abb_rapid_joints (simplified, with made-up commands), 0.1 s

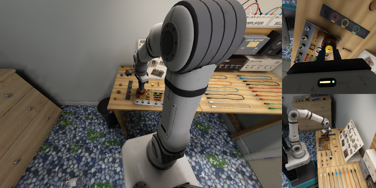R joints -2 7 121 0 52 -101, 458 16 66, 0 0 -100, 97 23 0, 24. Torso joints 305. Base. Head -14 50. Camera -2 131 552, 62 -15 -77, -24 -97 0
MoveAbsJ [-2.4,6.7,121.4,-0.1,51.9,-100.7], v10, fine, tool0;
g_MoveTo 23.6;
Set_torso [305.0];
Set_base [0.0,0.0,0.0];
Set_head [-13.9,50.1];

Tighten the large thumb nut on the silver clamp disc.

MoveAbsJ [-2.3,6.7,121.4,0.0,52.1,-72.8], v10, fine, tool0;
g_MoveTo 18.2;
Set_base [0.1,0.0,0.0];
